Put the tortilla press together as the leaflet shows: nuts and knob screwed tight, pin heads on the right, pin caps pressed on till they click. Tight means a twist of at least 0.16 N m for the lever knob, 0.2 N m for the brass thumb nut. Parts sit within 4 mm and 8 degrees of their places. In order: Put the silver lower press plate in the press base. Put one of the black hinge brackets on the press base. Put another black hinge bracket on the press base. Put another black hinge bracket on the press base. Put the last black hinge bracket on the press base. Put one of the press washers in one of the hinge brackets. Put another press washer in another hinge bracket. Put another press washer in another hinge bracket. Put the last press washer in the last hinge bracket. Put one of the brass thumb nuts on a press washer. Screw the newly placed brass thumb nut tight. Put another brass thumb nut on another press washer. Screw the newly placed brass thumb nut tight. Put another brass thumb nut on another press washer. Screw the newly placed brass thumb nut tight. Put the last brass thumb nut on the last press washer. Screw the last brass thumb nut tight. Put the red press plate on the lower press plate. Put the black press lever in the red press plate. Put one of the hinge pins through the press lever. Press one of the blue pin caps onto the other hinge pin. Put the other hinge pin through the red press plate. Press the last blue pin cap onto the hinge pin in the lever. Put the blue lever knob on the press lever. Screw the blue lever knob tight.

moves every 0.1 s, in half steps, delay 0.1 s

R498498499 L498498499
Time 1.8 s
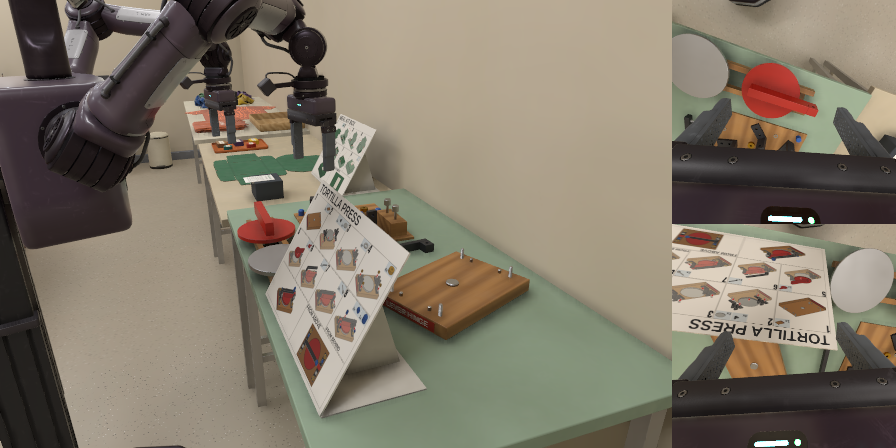C521 R486556491500600500446500584110e460483421 L421561583500600500447500585110e346483582

B500502496
B500506487
R497500498 B499512474
B499518461
L496500500 B500523449
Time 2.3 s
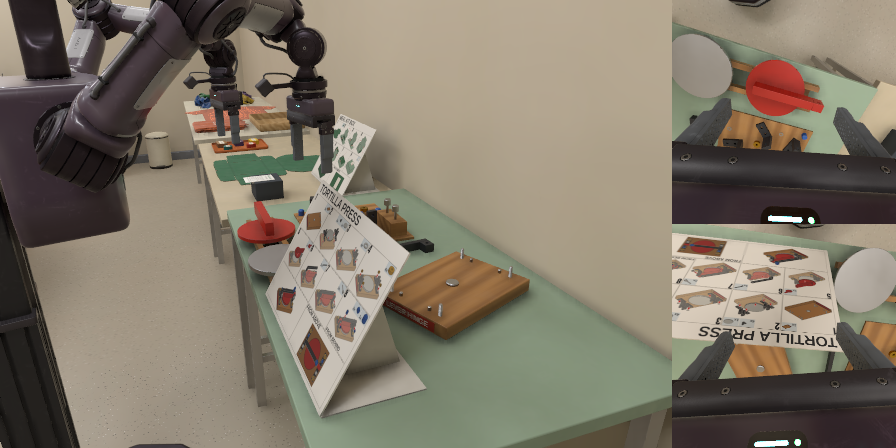C521 R484556486500600500453500588110e453483417 L427561581500600500453500588110e352483587

B500527440
B500530433
B500532429
B500533426
B500534426
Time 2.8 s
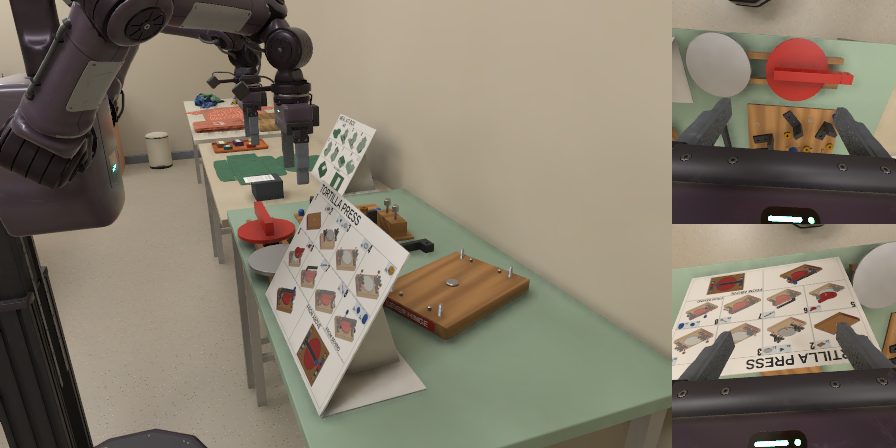C521 R477556470500600500474500596110e435483411 L443561577500600500474500597110e369483597

B500533429
B500530433
B500526441
B499522450
B499517461
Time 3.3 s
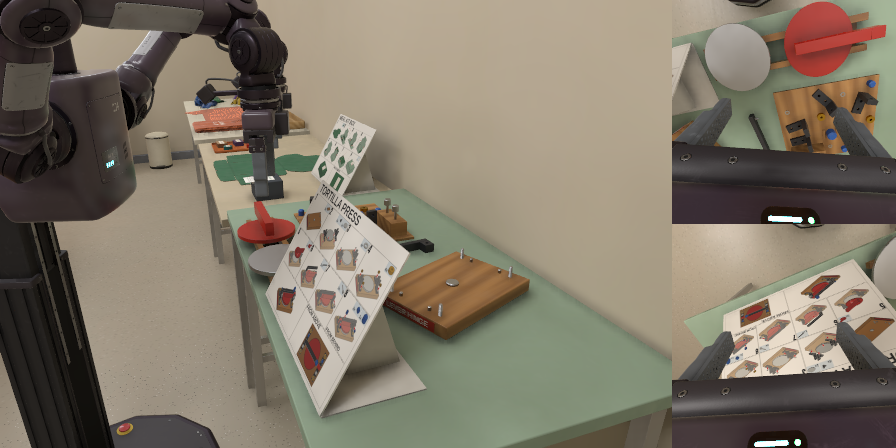C521 R465556455500600500501500600110e405483409 L461562567500600500501500600110e397483607

B500512473
B500506487
hold
hold
hold
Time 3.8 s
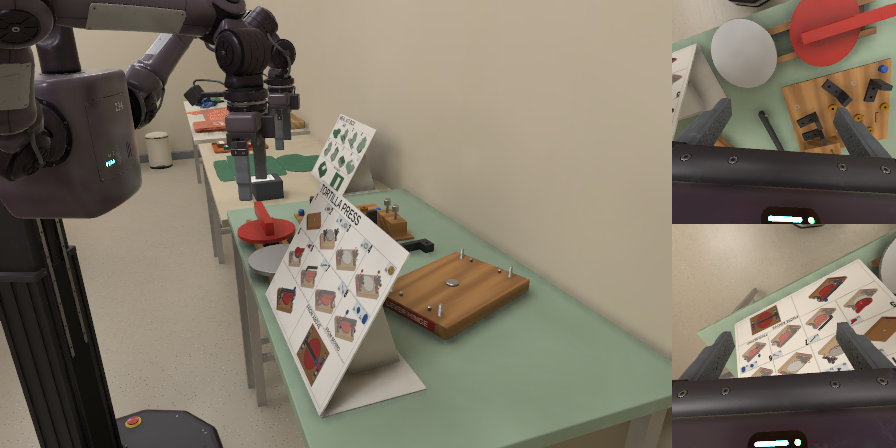C521 R462556452500600500506500600110e400483410 L464561564500600500506500600110e402483607

hold
hold
R496502500500500500460 L498500502500500500460
R491514495502500498460e495502492 L499504514496502496460
R487530489506498495460e484506478 L501510526489506493460e477514533
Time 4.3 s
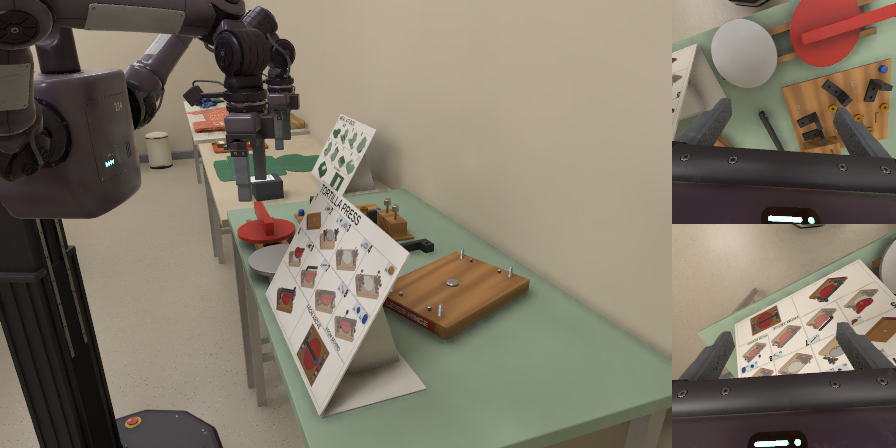C521 R462558452500600500505500600110e399483409 L464562565501600499507501600110e401484609

R478554482513496491500 L502514536479516488500e459526551
R469574477520492484500 L504516540470526483460
R465586476528484477500 L506518538469534477468
R467586475533480472500 L505520532469540473500
R467584475533480470500 L507522527471542471500
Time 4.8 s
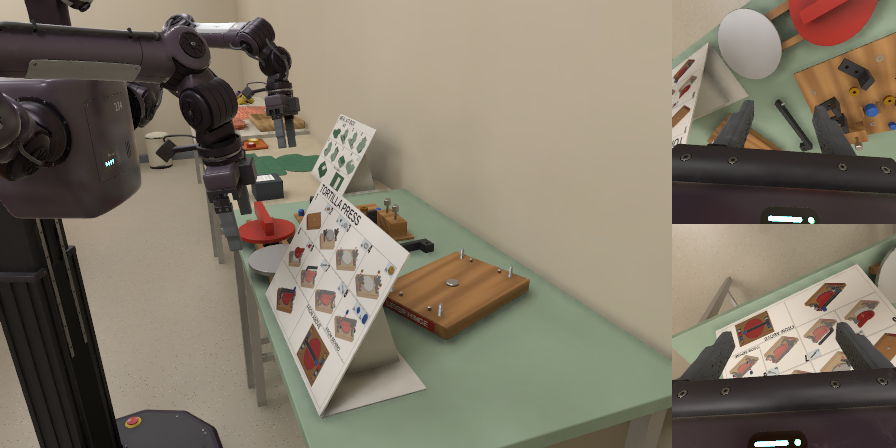C521 R455575447513597519495482598101e389496391 L465566574513596475530521593060e390495624

R469580477531480469466 L509524527475540468500
R470578479527480469500 L508528523476536466500
R470574483523482471500 L508530519481534468500
R469578489519482472500 L509538513484536463500
R467590495517480470500 L511550507487542457500e486632499
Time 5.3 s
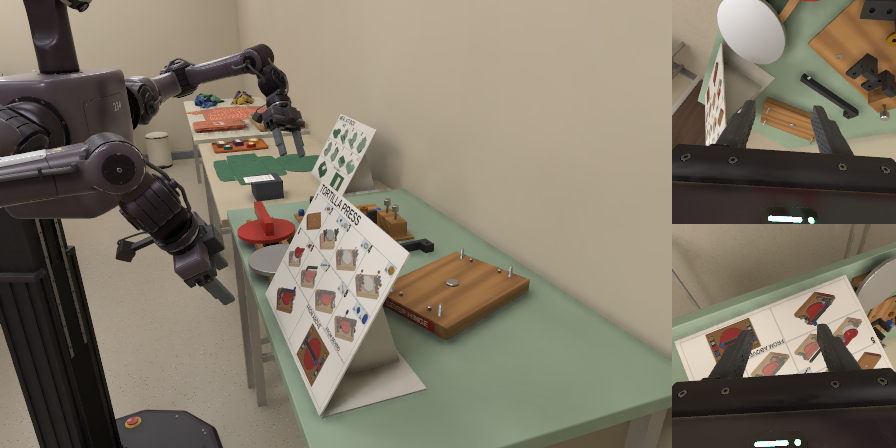C521 R447600441533580550466461586060e356544376 L468575581527579445571522567060e379535637

R467594516511480473500e425590532 L512564495497550452500e485576496
R470586543503480476500 L510572481513554450500
R482564558496482482500 L509564473522548459500
R492534557493488489500 L508544477523536473500
R500514554491490493500 L504530483522526484500e526386497
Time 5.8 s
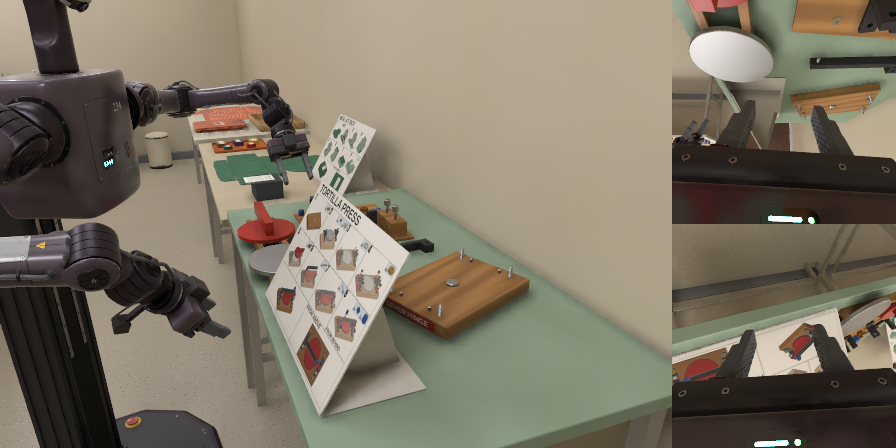C521 R441619452539572558445467577060e348555380 L472592576529574440595486528060e378536637

R500510554491490495500 L500526484523524488500e535394488
R499506548490492497500e550508497 L498526482523522490500
R501502548486492499500e545546509 L498520482521520494500
R503498548484490500500 L498516484522518496500
R503496548484490502500 L499518486522518496500
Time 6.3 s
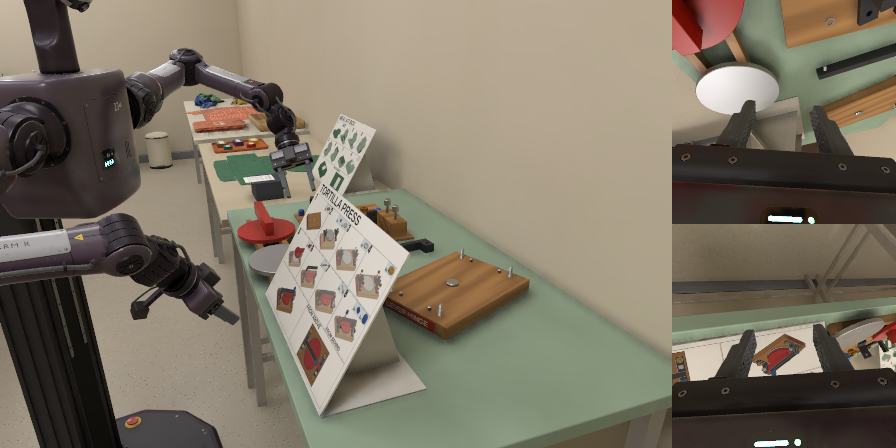C521 R442621466535577553438477575060e360562381 L473599572524584451597475504060e389514633

R501496550482490504500 L501518486522520496500
R504498560479488506500 L501522486524524497500
R505496568473484509500 L500524484528526499500
R507492568473484509500e646532571 L500524484528526501500
R506492554477486507500e637472544 L499520488524522501500
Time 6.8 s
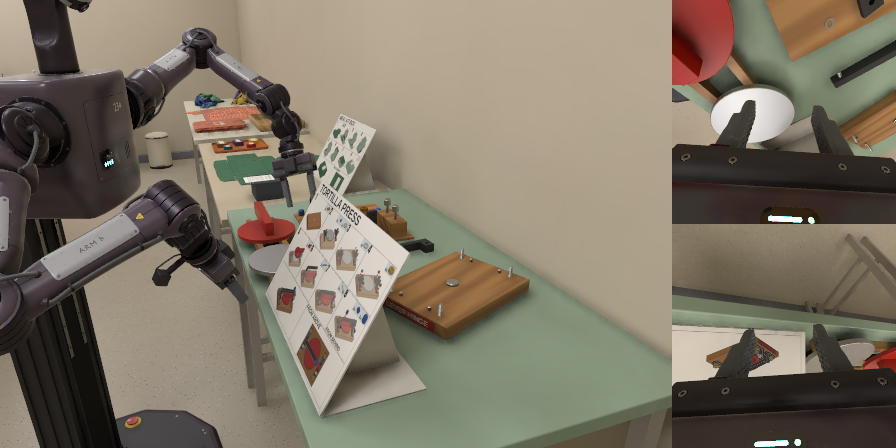C521 R443620483525589539430489570060e388580397 L473606568515594469594477476060e404502621

R502494542479490506500e625434525 L497516488520520502500
R500494536481492508500e614422528 L495514488518518502500
R500496536483490508500e605420539 L497512488518518502500e542490457
R501496548479488510500e609408565 L499518486521520506500e548502455
R504494560473486515500e613398597 L500524482523520508500e557510446
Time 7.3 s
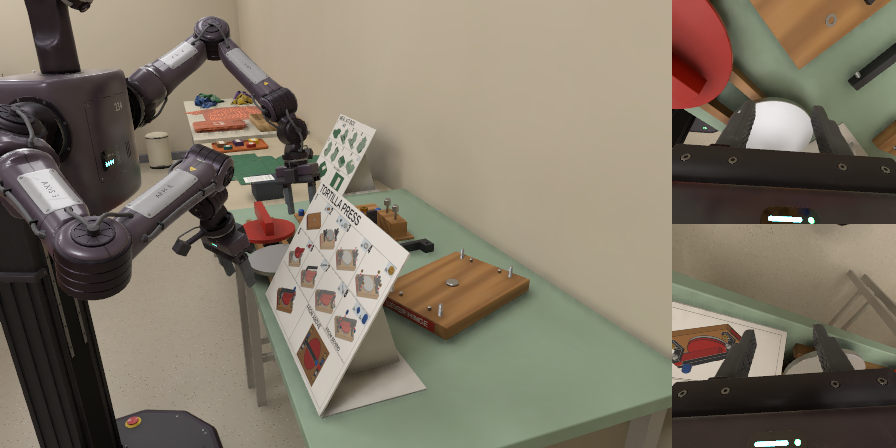C521 R444620495515596523423497564060e420559409 L473611564507599485588487455060e416498609

R507490566471484515500e599396622 L502528480525520507500e560516441
R508488576471486515500e577406639 L500528478521514508500e553524450
R506488580475490515500e551420643 L498522478513508505500e538526464
R503490566485494512500e525442608 L499510488506504501500e522518480
R500492542494498505500e511464563 L498500496
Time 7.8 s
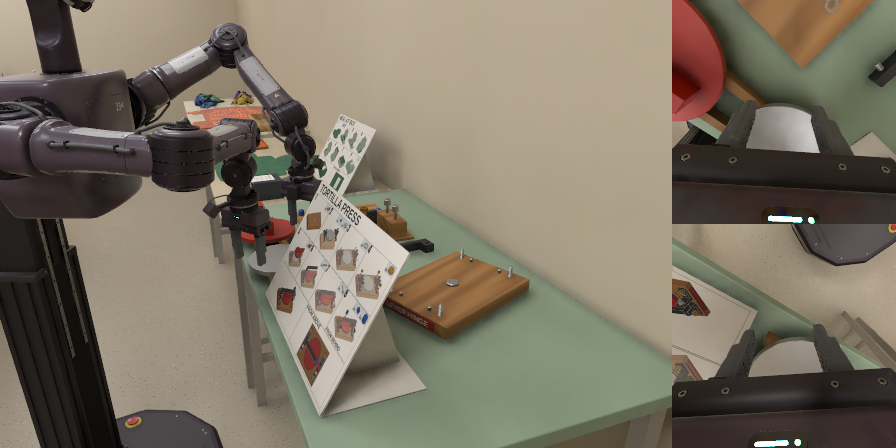C521 R446618515501600500417500556060e437535443 L474617560500600500583500444060e427502599

R498496518e503484526
R498498502e501494506
hold
hold
L496494519
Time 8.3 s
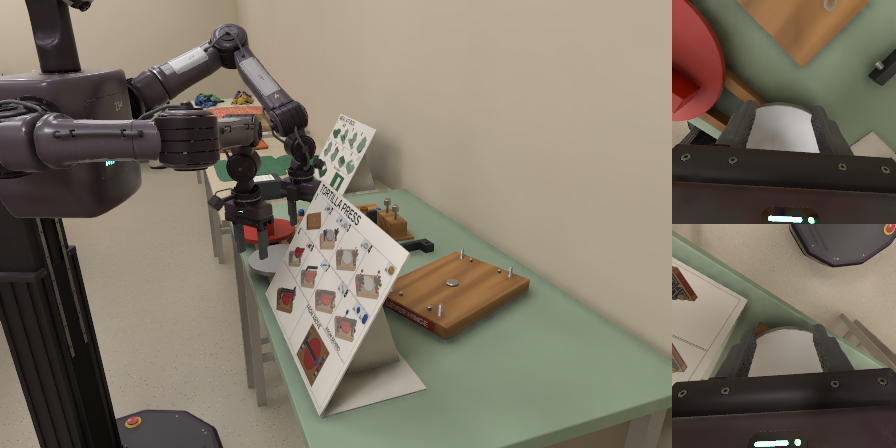C521 R446617517500600500417500556060e437533447 L474617559500600500583500444060e427502599

L494488541498500498500
L491478569491500495500
L490470592487498489500
L487466606485498488500
L488466612485500488500
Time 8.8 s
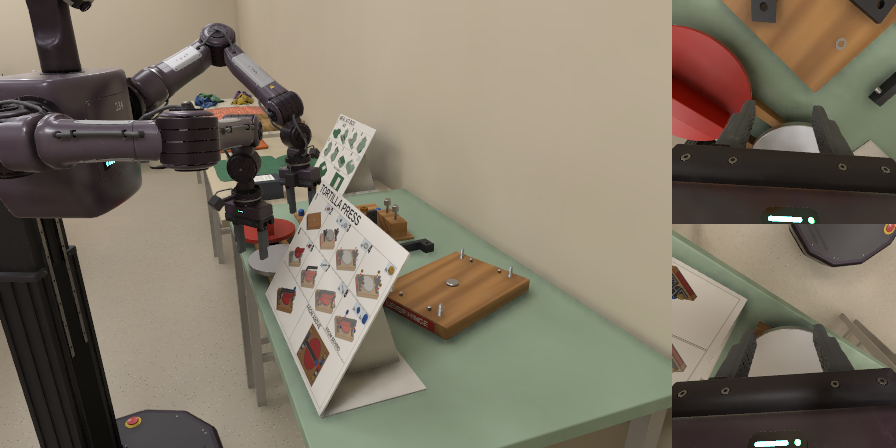C521 R446617518500600500417500556060e437533447 L472611580507599491583489445060e410502617

L488466612485500488500
L487466610484500486500
L487466604487500487500
L482470592489500491500e428560538
L478478561493500495500e452552523
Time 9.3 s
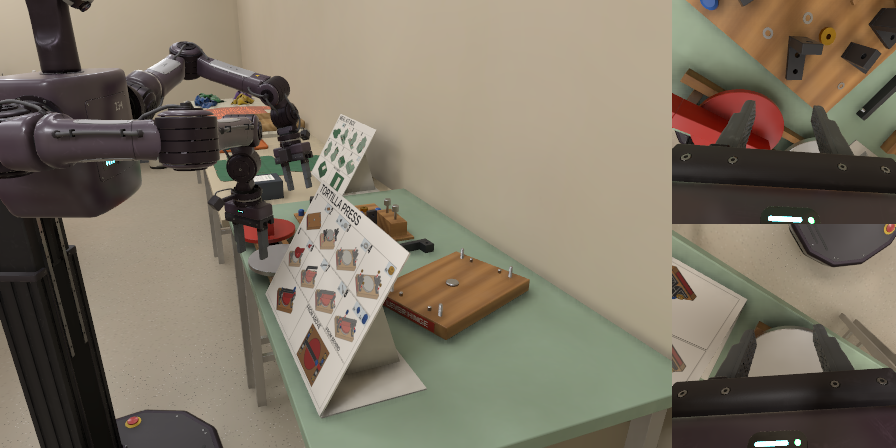C521 R446617518500600500417500556060e437533446 L468603609519595477580471448060e383516635

L476486525498500496500e465536514
L481494490499498494500e474506505
L484502463497498488500e474478499
L483504452497498486500e472476499
L489510433494498483500e478492500
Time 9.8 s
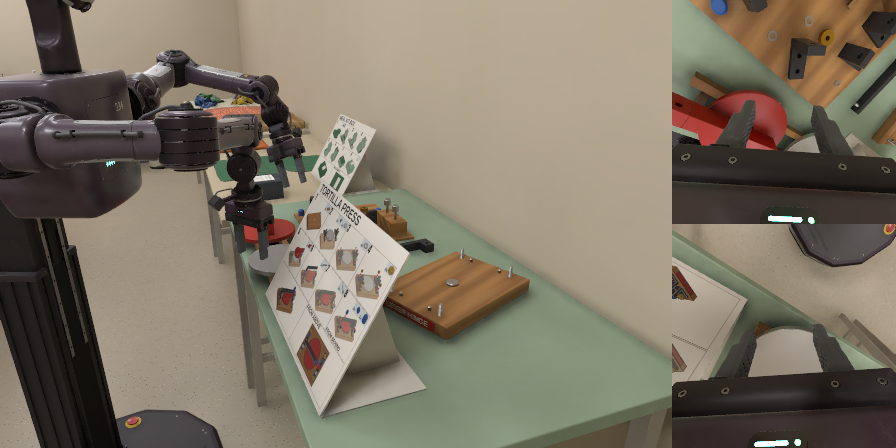C521 R446617517500600500417500556060e437533446 L465602605527593474578463449060e374517636

L500522403490498477500
L508528403494498485500
L510524425506498501500
L508522443512498515500e561654502
L505520455512498517500e570654480
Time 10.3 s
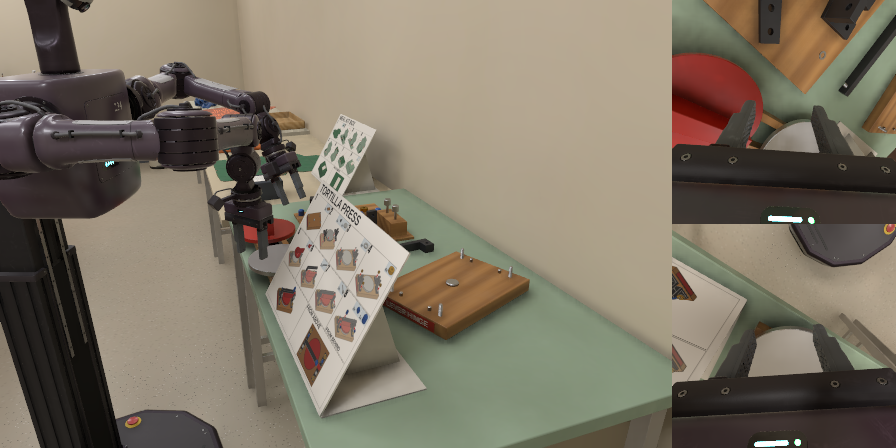C521 R446617517500600500417500556060e437533446 L467609585534590474576457451060e376527637

L506516459514502515500e575614468
L504514463514502515500e575572464
L506510463511500513500e571530468
L506512465511500513500e568494475
L505514469511500513500e568474475
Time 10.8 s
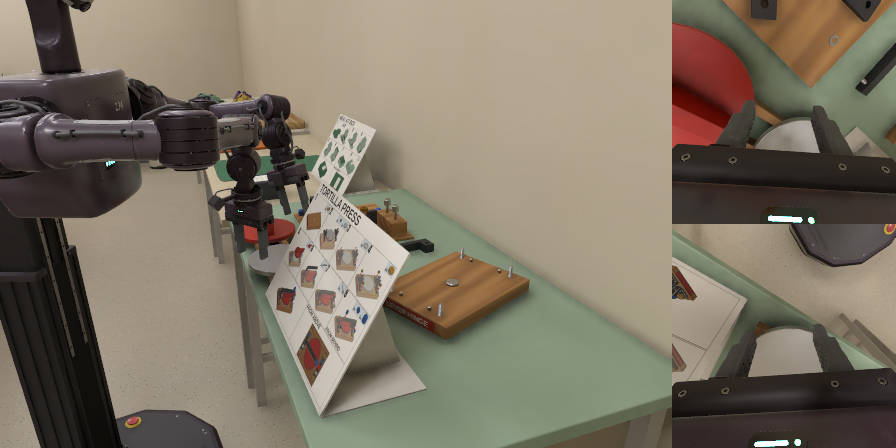C521 R446617517500600500417500556060e437533446 L469614574520597484581475447060e399551630

L508514465512500515500e575462468
L510516459514500519500e586458455
L511518457516500518500e588458442
L509518457516500516500e584458435
L510516461511500513500e562468443
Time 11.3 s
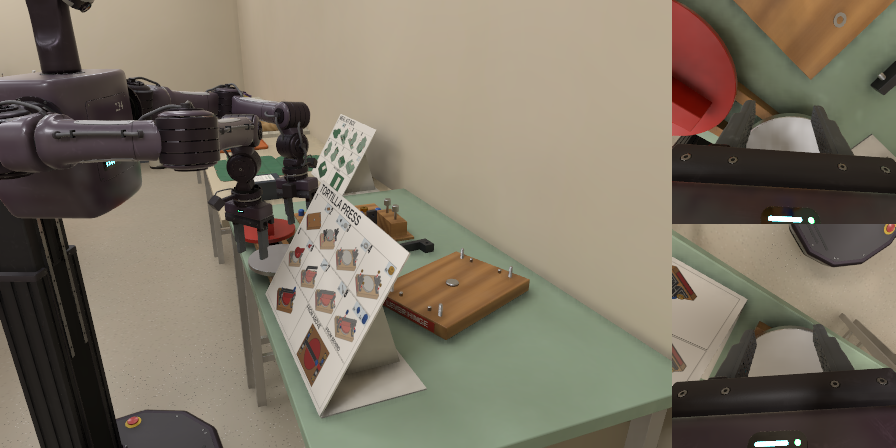C521 R446617517500600500417500556060e437533446 L473619563503600497583495445060e420540617

L509512467507500507500e545480453
L502506482
L499500494
L498498498500500500500
hold
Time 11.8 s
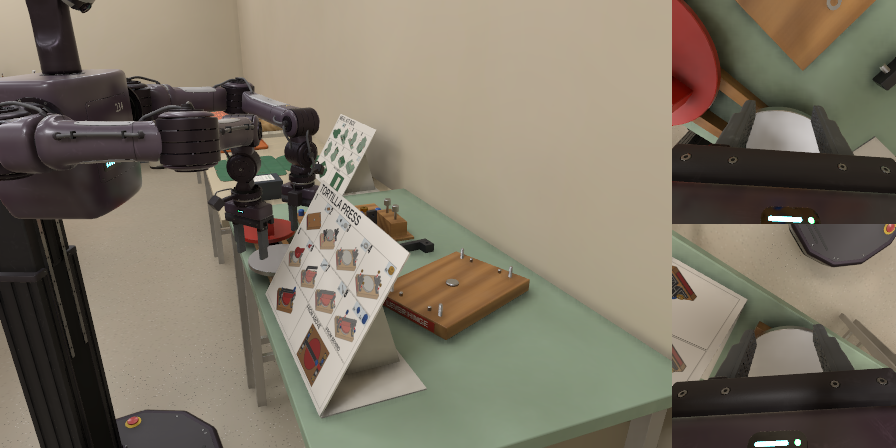C521 R446617518500600500417500556060e437533447 L475621559500600500583500445060e426537612

R498502498 L498502496
R500514498e501492506 L496512496
R500528498e503488512 L494524497
R500542500500498500500e499492514 L494532499
R498550500e500498520 L496538496e509496491
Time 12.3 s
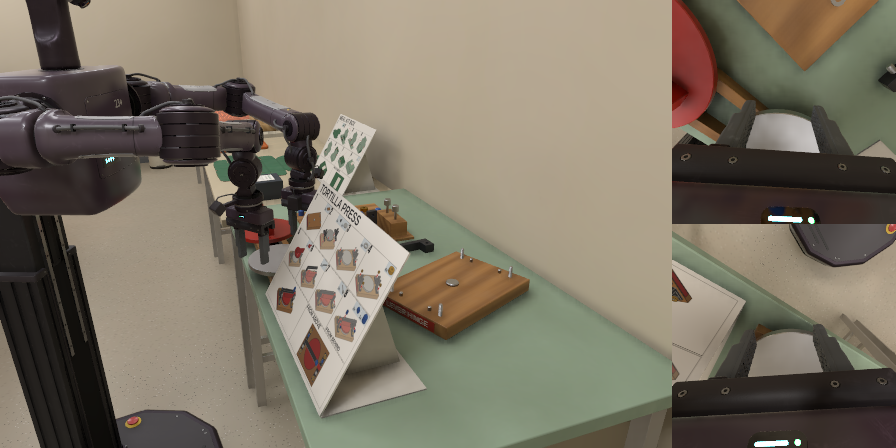C521 R446623518500600500417500555060e438531449 L474626559500600500583500445060e426538611

R500546500e500500520 L495534494e511488489
R502536502e500494520 L497520492e509496489
R502524504 L489516491e507506491
R505508510 L489506489
R505502512 L488500485
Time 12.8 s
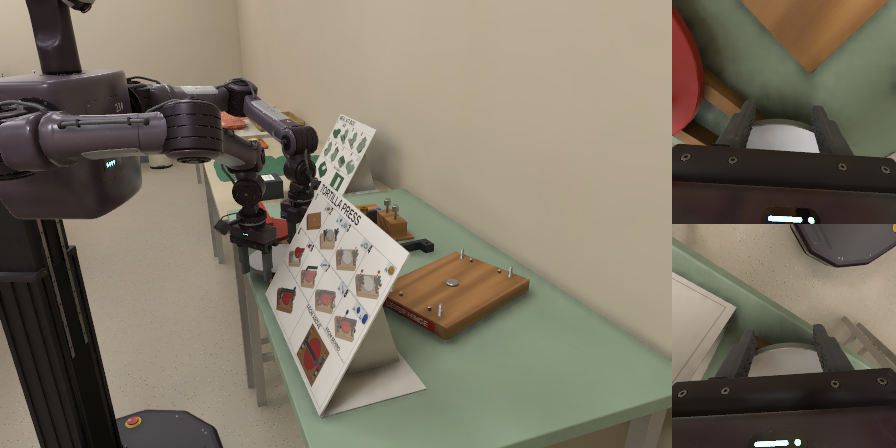C521 R448632519500600500417500555060e437531453 L473632557500600500583500445060e428537609

R507502511 L490500485
R509500513 L488500483
R512502517 L486500481
L486500479
hold
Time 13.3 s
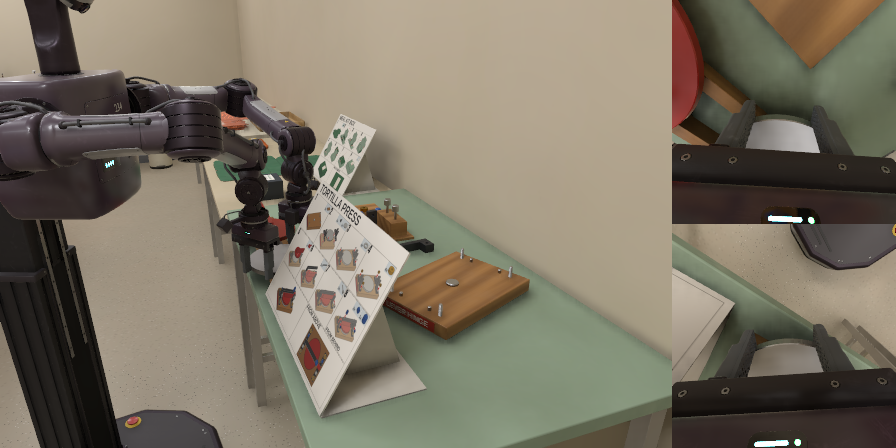C521 R448632520499600498416500555061e437531456 L472632557501600502584500446060e429537609

R512502517
hold
R512498517 L486498479
R512488517 L486488479
R512474517 L486474479e502480498
R512452517 L484454480e502456498
R510434517e498460498 L482436478e501442494
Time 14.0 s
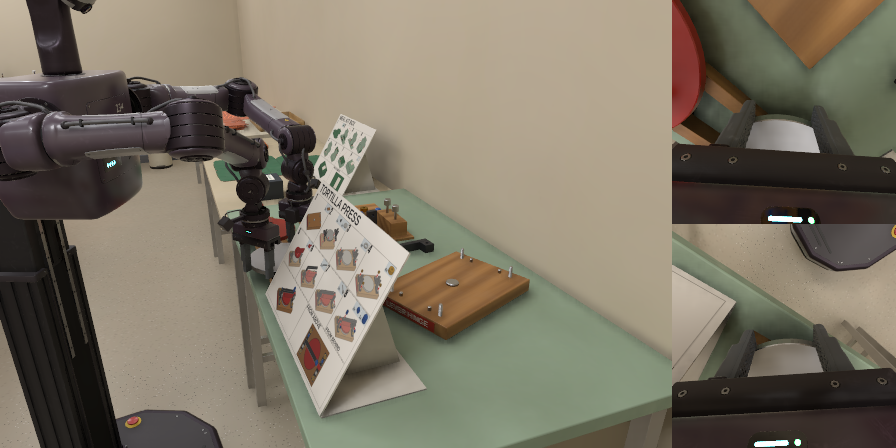C521 R448630520498600497416500555061e437529455 L473629557501600502584500446060e428532609

R508418517e492438499 L482422478e499432494
R508406517e488428499 L482414478e493428495
R504402518e484424500 L478410478e487428495
R496404519e481432496 L470410479e482434500
R484406520e477432496 L458414482e474438505
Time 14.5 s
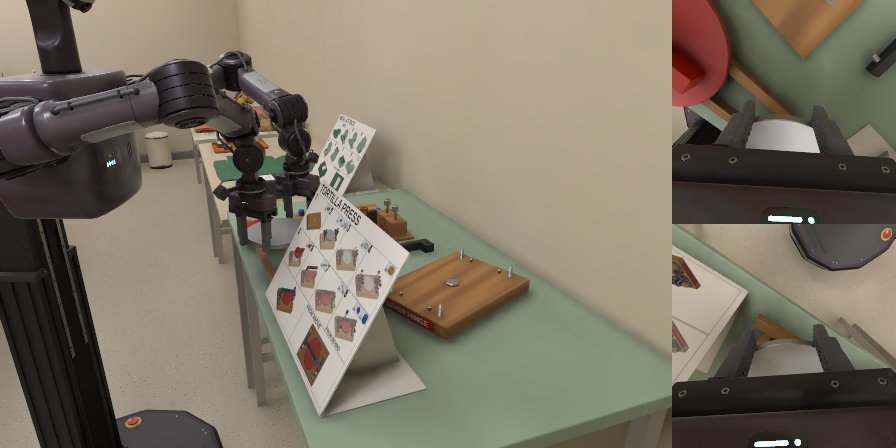C521 R447609520498600497416500555061e434511454 L472608557502600502584500446060e425513609

R474412521e476436497 L448420483e469448509
R470420521e474442497 L444428484e467452510
R472434521e474446499 L446440482e471464509
R482450520e480462500 L456456483e479474506
R492466519 L466472481e486482503
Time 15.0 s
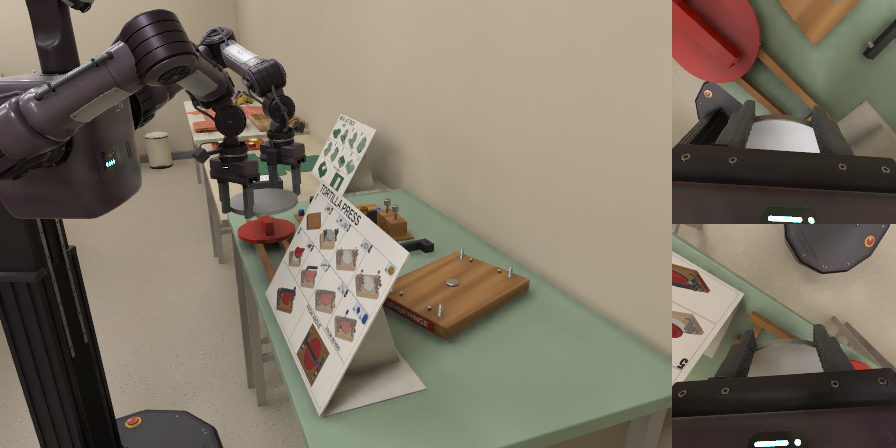C521 R438592520498600497416500555061e428497453 L463591557502600502584500446060e417503612

R504478518 L476486480
R510486517
hold
hold
hold
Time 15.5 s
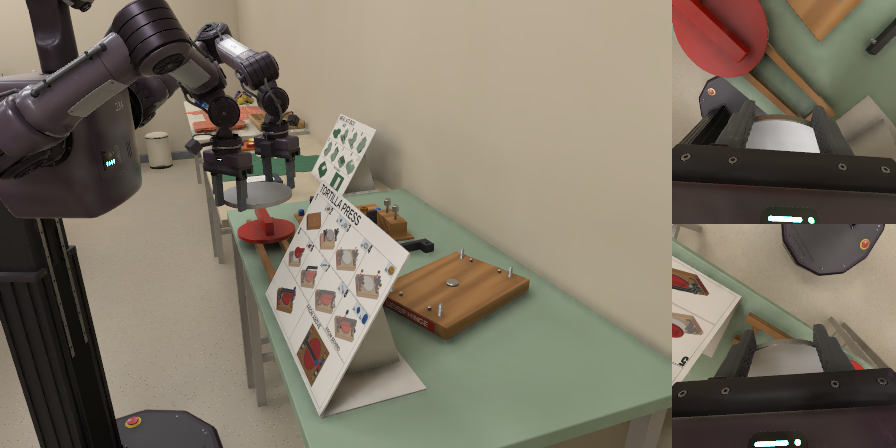C521 R436589520498600497416500555061e427495452 L460588557501600502584500446060e415500612

R510482517 L484488480
R512470517e500482502 L484478480e502484498
R512458517e500466504 L486464479e504468498
R512446517e500458502 L486452479e504460498
R510438517e498456500 L484444480e500458498
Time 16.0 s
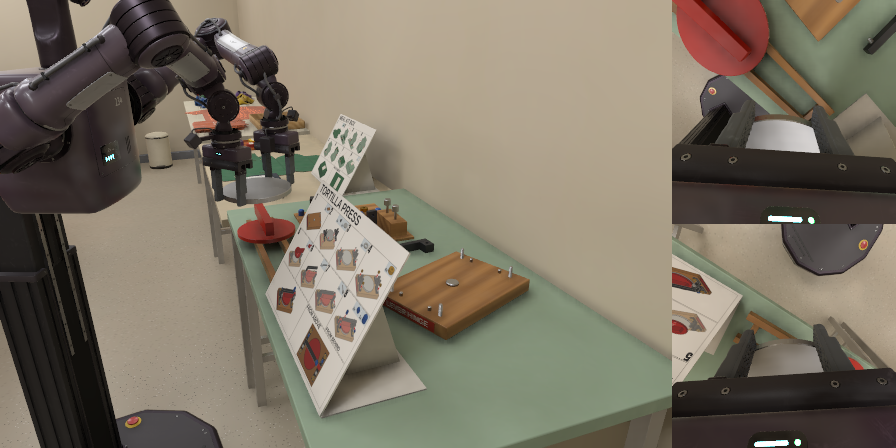C521 R436583520498600497416500555061e427489452 L460582557502600502584500446060e415494612

R512442519e498458502 L484448482e500460498
R512448519e500462502 L484456482e504462498
R512452517e502462502 L484458480e504462498
R512450517e500460502 L486458479e504462498
R512450517e500462502 L484458480e504464498
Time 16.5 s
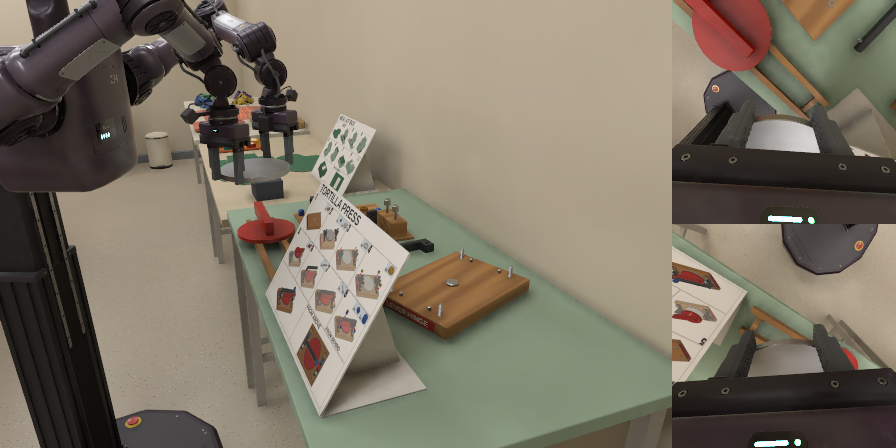C521 R435571521498600496416500555061e426477452 L460570558502600503584500446060e414482612

R510450517e500462502 L484458480e504464498
R510452517e502462502 L484458480e504464498
R510450517e502462502 L484456480e504462498
R512450517e500460502 L484456480e504460498
R512452517e500460502 L484458480e504462498
